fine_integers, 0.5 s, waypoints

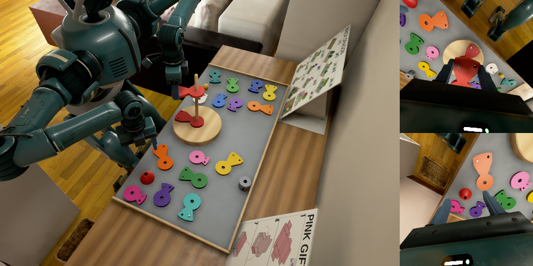R 313 -262 868, 0 0 -100, 71 70 0, 74. L 338 -39 954, 1 0 -100, -41 91 0, 55. Base. Camera 682 -642 1564, -24 58 -78, 92 38 -1
31345,-26247,86825,12071,28991,0,7390,33846,-3902,95360,-6611,30655,18,5489,0,0,0

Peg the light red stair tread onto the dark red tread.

31378,-26250,86819,12072,28995,-2,7390,33987,-3952,84160,-6570,30662,-47,4521,3,-3,-1
